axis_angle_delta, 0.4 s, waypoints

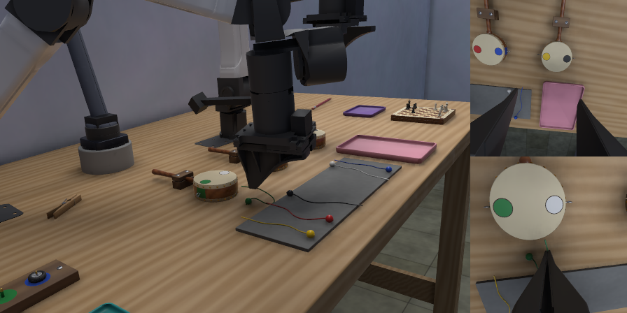R 339 41 27, -3 13 -99, -25 96 13, 0. L 274 308 169, -1 -2 -100, 1 100 -2, 75. Camera 742 -414 256, -66 69 -30, 73 68 -6

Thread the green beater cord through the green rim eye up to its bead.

right position: -0.5 -5.0 0.4; rotation: 0.75 0.09 -0.65 12.3; gripper: 0.0
left position: 0.0 0.0 0.0; rotation: 0.18 -0.97 0.16 0.1
